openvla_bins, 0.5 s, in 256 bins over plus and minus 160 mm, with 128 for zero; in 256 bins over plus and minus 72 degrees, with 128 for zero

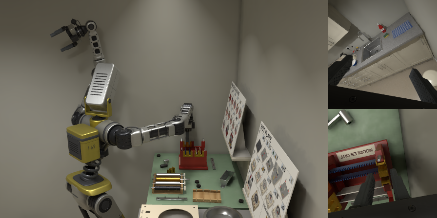R 151 193 2164, 0 96 29, 4 -29 96, 30. L -599 -377 1905, -88 47 -6, 22 53 82, 110. Base. Camera 1806, -1 -96 -29

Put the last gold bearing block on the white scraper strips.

87 124 58 128 110 117 87 128 128 128 128 128 128 255 128 128 128
